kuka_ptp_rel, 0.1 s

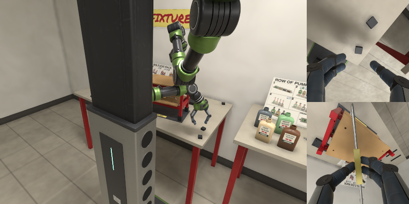R joints -42 38 93 -32 -103 -103, 580 179 1184, 17 37 -92, -75 65 12, 6, tips 0 -11 145, 12 11 146, -12 11 146. L joints -35 5 87 23 -53 149, 458 -102 861, 0 -9 -100, 51 -86 8, 51, tips 0 35 146, 12 -33 147, -12 -33 146. Torso joints 732. Base. Camera -512 -434 1477, 73 53 -44, 59 -81 1

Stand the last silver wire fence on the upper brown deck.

R: PTP_REL {A1 -1.03, A2 1.83, A3 -3.89, A4 0.16, A5 1.48, A6 -4.77}
R: GRIP(0.0)
L: PTP_REL {A1 -0.44, A2 0.53, A3 -0.74, A4 -0.73, A5 -0.23, A6 0.28}
L: GRIP(50.9)
